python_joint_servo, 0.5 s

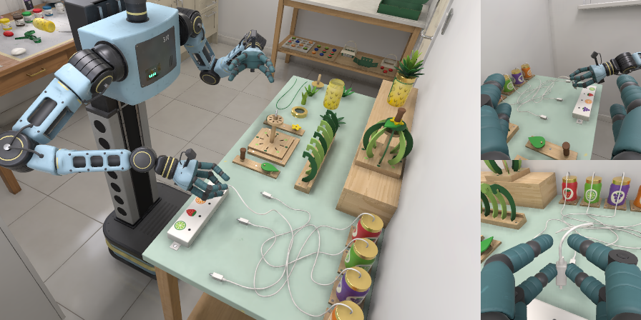R joints -29 62 4 133 -163 22 -48, 490 -245 128, 88 35 -32, 35 -94 -6, 14, tips 19 -15 131, 19 15 131, -19 11 130, -19 -10 131. L joints 2 27 8 138 -87 65 -126, 408 94 299, 38 -92 -7, -93 -37 -6, 112, tips 19 66 131, 19 -66 131, -19 -66 131, -19 66 131. Torso joints 681. Base. Camera 783 -818 794, -29 69 -66, 89 44 7
right.servo_j([-0.502, 1.075, 0.077, 2.327, -2.838, 0.385, -0.831])
right.gripper.move(0.014)
right.move_thumb(0.019, -0.015, 0.131)
right.move_index(0.019, 0.015, 0.131)
right.move_middle(-0.019, 0.011, 0.130)
right.move_ring(-0.019, -0.010, 0.131)
left.servo_j([0.038, 0.478, 0.140, 2.408, -1.518, 1.129, -2.207])
left.gripper.move(0.112)
left.move_thumb(0.019, 0.066, 0.131)
left.move_index(0.019, -0.066, 0.131)
left.move_middle(-0.019, -0.066, 0.131)
left.move_ring(-0.019, 0.066, 0.131)
torso.move(0.681)
base.move(0.000, 0.000, 0.000)

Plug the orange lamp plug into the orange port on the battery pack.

right.servo_j([-0.692, 0.724, 0.049, 2.159, -2.890, -0.222, -1.262])
right.move_middle(-0.019, -0.037, 0.080)
right.move_ring(-0.019, 0.038, 0.079)
left.servo_j([0.040, 0.478, 0.138, 2.406, -1.520, 1.127, -2.205])
